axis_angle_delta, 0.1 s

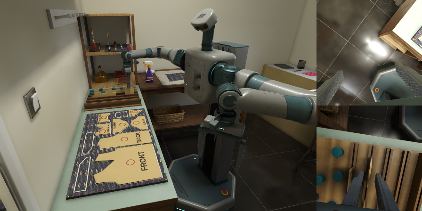R 375 -598 102, 0 0 -100, 19 98 0, 29. L 334 511 173, 0 0 -100, 57 -82 0, 128. Base. Camera 760 949 679, -35 -83 -44, -92 39 -1

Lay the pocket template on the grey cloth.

right position: 0.0 0.0 -4.2; rotation: -0.30 -0.95 0.09 0.1
left position: 0.0 0.0 0.0; rotation: -0.97 0.23 0.01 0.1
base: 0.0 0.0 0.0
